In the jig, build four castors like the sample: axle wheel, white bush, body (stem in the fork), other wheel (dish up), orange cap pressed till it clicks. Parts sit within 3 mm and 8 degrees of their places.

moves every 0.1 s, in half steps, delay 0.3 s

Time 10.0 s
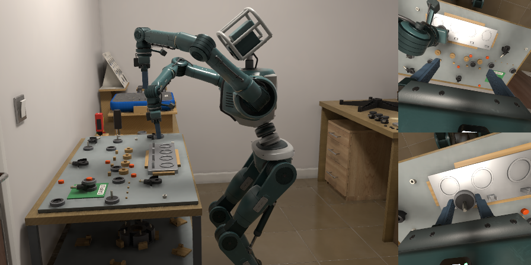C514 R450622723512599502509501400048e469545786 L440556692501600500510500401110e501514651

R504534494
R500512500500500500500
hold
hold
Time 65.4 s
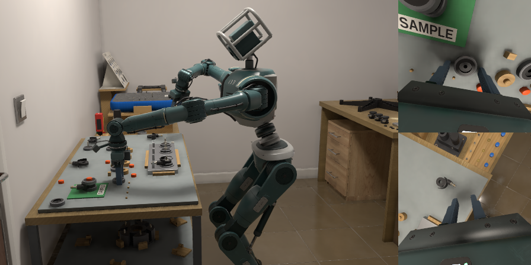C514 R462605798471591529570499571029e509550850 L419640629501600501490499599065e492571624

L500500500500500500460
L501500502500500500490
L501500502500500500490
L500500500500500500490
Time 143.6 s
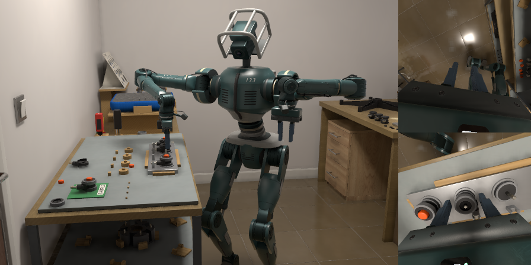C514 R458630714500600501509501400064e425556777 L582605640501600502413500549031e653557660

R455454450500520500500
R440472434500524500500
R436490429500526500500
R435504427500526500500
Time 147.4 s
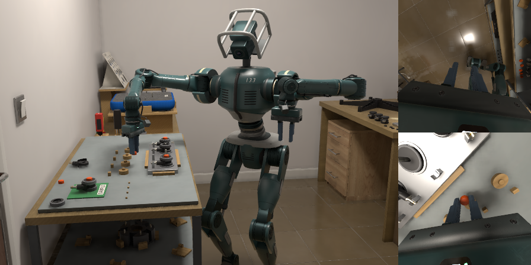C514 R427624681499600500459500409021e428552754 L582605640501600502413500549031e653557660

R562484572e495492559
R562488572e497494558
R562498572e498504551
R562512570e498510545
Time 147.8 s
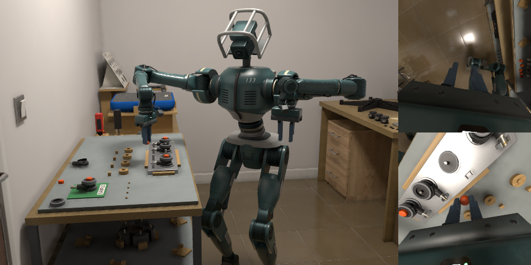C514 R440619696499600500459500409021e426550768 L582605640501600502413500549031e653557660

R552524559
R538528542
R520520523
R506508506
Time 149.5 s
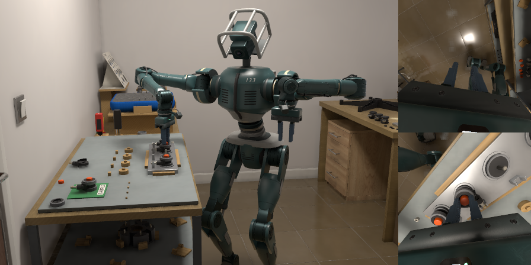C514 R456626713499600501459500409021e425554779 L582605640501600502413500549031e653557660

hold
hold
hold
R500494500
R500484500
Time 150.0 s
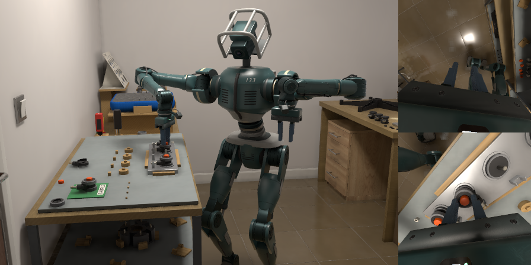C514 R456627713499600501459500409031e425554779 L582605640501600502413500549031e653557660

R495482491
R487492473
R488502470
R495510485
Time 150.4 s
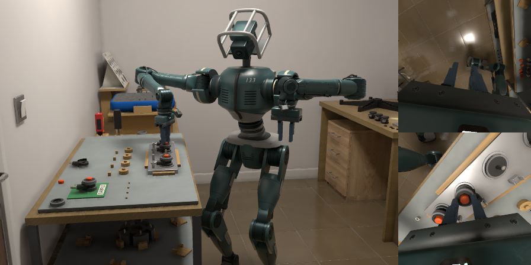C514 R455624713499600501459500409031e425553779 L582605640501600502413500549031e653557660

R499510496
R498506501
hold
hold
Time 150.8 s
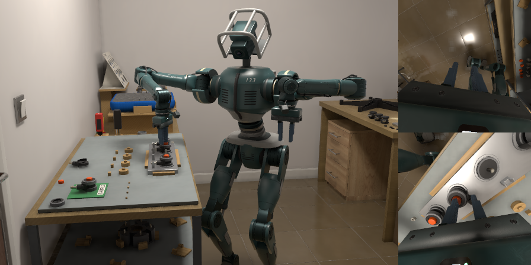C514 R454625709499600501459500409031e425553775 L582605640501600502413500549031e653557660

R500512500
R500520500
R500528500
R498536501
R499536503
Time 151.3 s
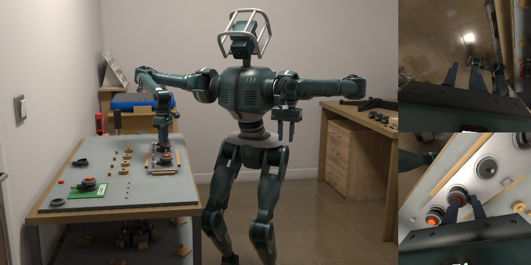C514 R454625708499600501459500409031e425553775 L582605640500600502413499549031e653557660

R499534503
R499520503e501500502
R499506503
R498502501
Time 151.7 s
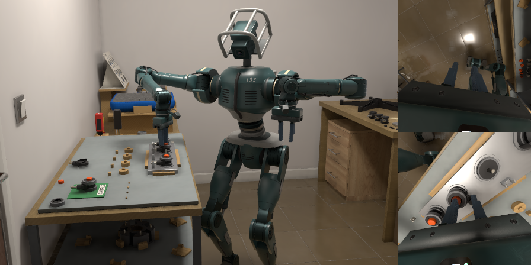C514 R454625708499600502459501409031e425553774 L582605640500600502413499549031e653557660

hold
hold
hold
R497478503500500500500
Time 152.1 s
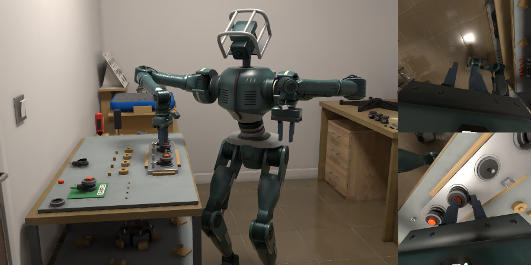C514 R454625709500600501459501409031e425552775 L582605640501600502413499549031e653557660

R492450507500502500500
R479432520500508500500
R466428531500512500500
R466438531500512500500
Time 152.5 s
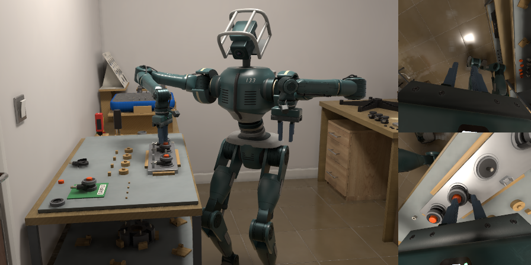C514 R453620709500600501458501409031e426551777 L582605640501600502413500549031e653557660

R473452526500508500500
R484476516
hold
R500500500
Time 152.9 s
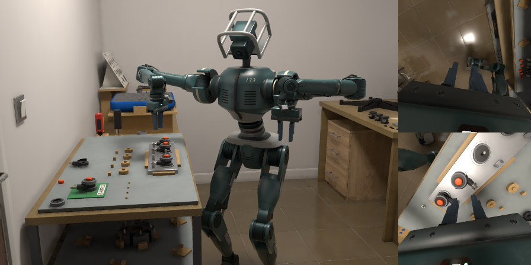C514 R446606716500600501451501413031e427552787 L582605640501600502413500549031e653557660

hold
hold
B500501496
B501503490
B501505484
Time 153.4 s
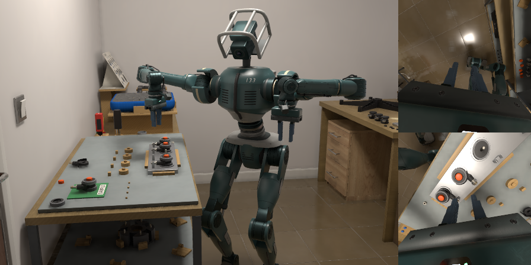C514 R446605716500600501451501413031e427552788 L582605640501600502413500549031e653557660

B501507477
B501509470
B502511464
B503512458
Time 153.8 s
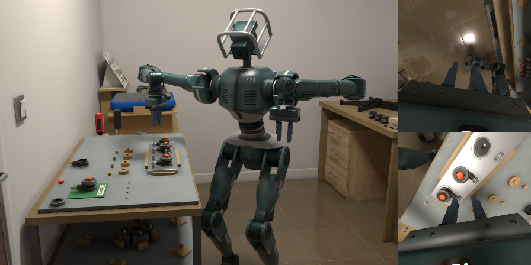C514 R446606719500600501448501415031e430552793 L579605638501600502415500552031e650557654

B503514452
B503516447
R500500500 B504517442
B504518436
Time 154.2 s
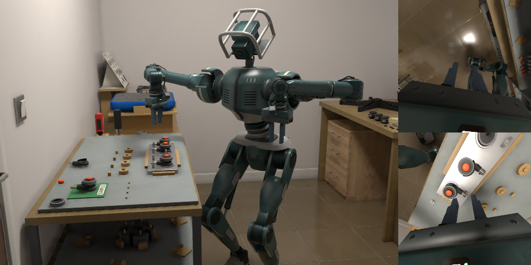C514 R446605729500600501438501421031e440552805 L568605633501600502421500562031e640557640

B504519432
B505521429
B505522426
B505523423
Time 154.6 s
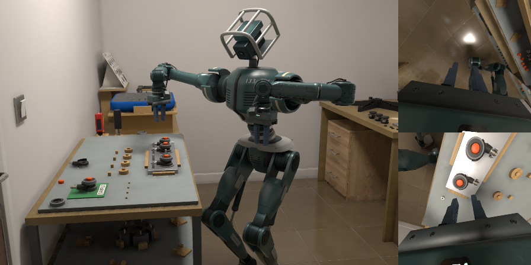C514 R448606745501600501425501434031e457552821 L551605628501600502434500575031e622557620

B506523420
B506524418
B506524417
B506524417
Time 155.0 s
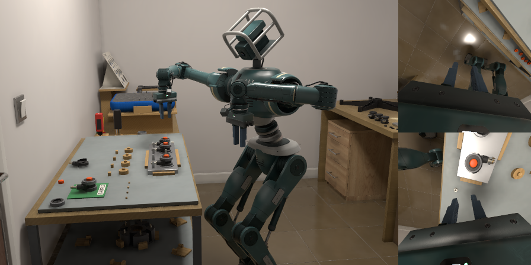C514 R456606763501600501412501453031e482552835 L529605626502600501453500588031e596557602

B506524417
B505524417
B505524418
B506524419
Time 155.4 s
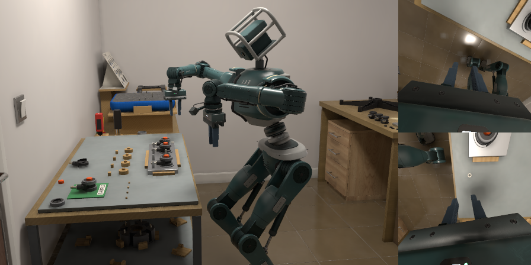C514 R468606781501600500403501477031e512552844 L505605630502600501477500597031e563557589

B506523422
B505522424
B505520429
B505520432
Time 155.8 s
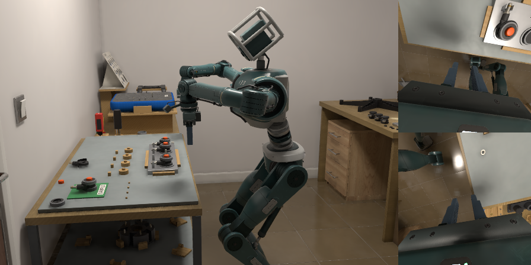C514 R485605795501600500400501502031e543552845 L482605639502600500502500600031e529557585

B504519435
B503517440
B503516445
B503515451
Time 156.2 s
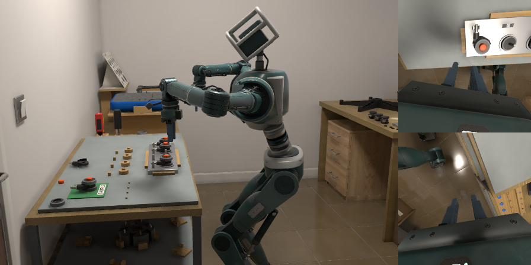C514 R502606803501600500403501524031e568552840 L465605652502600500524500597031e500557589

B503513457
B502511462
B502509468
B501507475
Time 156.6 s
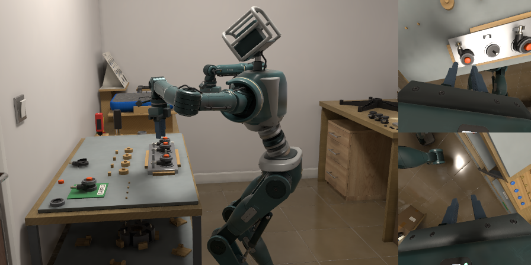C514 R515606806501600500408501539031e586552833 L455605663502600500539500592031e480557595

B501505482
B501503489
B500502495
hold
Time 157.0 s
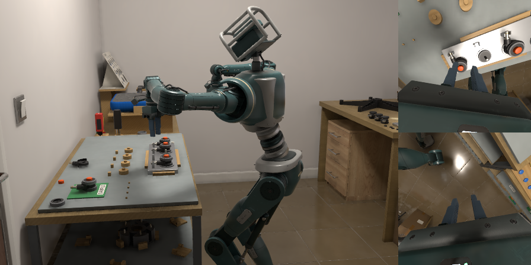C514 R523606808501600500412501547031e595552828 L450605670502600499547500588031e470557600

hold
hold
hold
L504494530500502500500
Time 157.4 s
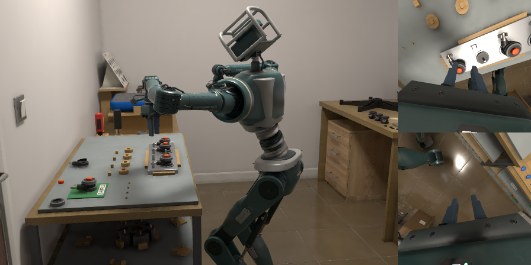C514 R524605808501600500413501548031e596552827 L449605671502600499548500587031e469557600

L509488563
L511498587500504500500
L512510597500506500500
L511518602500506500500e453480592
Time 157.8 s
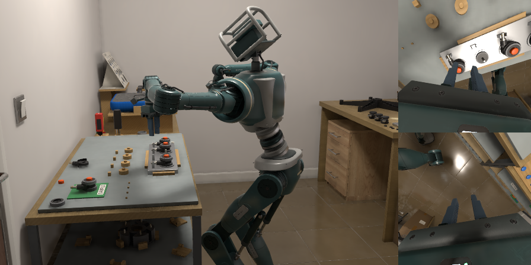C514 R524605807501600500413501548031e596552827 L450604676502600499549500587031e465555605

L512518604500506500500e459480598
L515518605502506499500e466486600
L515516605503506501500
L512516604503506501500
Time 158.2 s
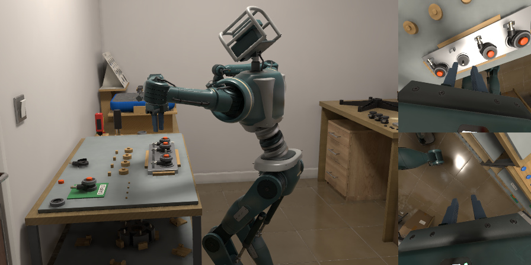C514 R524606808501600500413501548031e596552827 L452606697502600498552500585031e455550626

L512516604500506500500
L512518604500506500500
L512518604503506501500
L511516602503506501500
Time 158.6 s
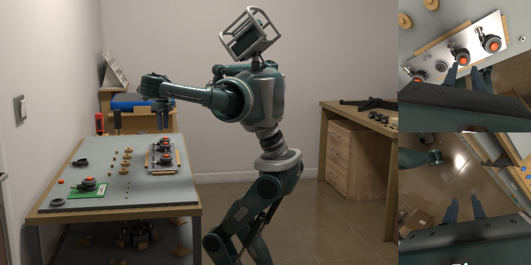C514 R524606808501600500413501548031e596552827 L455610720502600499556500583031e450550649

L512518604500506500500
L513526601500504500500
L511538595503504501500
L507552584503506501500
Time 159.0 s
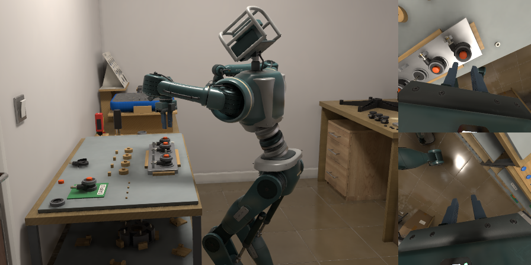C514 R524606808501600500413501548031e596552827 L458614743502600499560500580031e452552672

L507566571
L504572543501502502500
L499566515
L496540501
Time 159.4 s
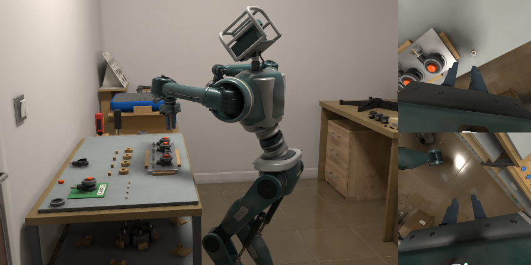C514 R524606808501600500413501548031e596552827 L461623763502600499563500578031e459560691

hold
hold
hold
hold
